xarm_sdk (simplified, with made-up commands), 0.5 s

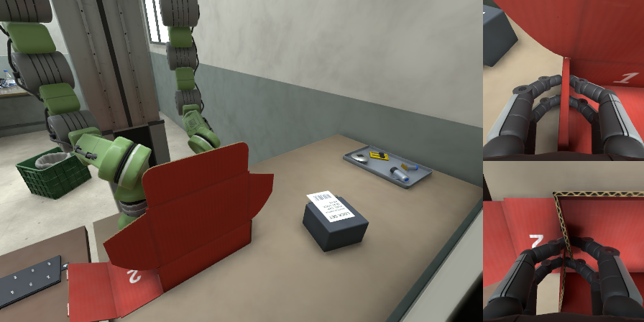R 495 -115 34, 1 1 -100, 1 100 1, 0, tips 18 2 143, 18 15 145, -18 6 141, -18 -7 141. L 544 107 46, 78 -3 -63, -1 -100 3, 4, tips 18 11 145, 18 -9 145, -18 -10 144, -18 11 142. Base. Camera 886 -161 488, -69 53 -50, 61 80 1
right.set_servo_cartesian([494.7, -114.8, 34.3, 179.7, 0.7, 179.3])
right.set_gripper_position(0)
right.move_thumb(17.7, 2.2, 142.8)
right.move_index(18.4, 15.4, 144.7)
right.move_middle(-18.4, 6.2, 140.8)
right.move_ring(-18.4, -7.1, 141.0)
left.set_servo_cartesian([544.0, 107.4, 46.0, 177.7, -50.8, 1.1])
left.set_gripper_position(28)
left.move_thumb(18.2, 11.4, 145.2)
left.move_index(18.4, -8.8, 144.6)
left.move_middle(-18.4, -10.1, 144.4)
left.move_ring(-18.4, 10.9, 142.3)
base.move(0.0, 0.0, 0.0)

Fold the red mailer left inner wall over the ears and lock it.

right.set_servo_cartesian([494.7, -115.0, 29.7, 179.7, 0.1, 179.3])
right.move_thumb(17.8, 16.0, 133.8)
right.move_index(18.4, -3.0, 137.1)
right.move_middle(-18.4, -8.9, 133.0)
right.move_ring(-18.4, 8.1, 133.5)
left.set_servo_cartesian([544.0, 113.0, 31.9, 182.1, -56.0, -2.4])
left.set_gripper_position(0)
left.move_thumb(18.0, 4.9, 142.2)
left.move_index(18.4, -0.5, 140.7)
left.move_middle(-18.4, 0.0, 140.5)
left.move_ring(-18.4, 11.6, 142.3)
base.move(0.1, -0.2, 0.0)
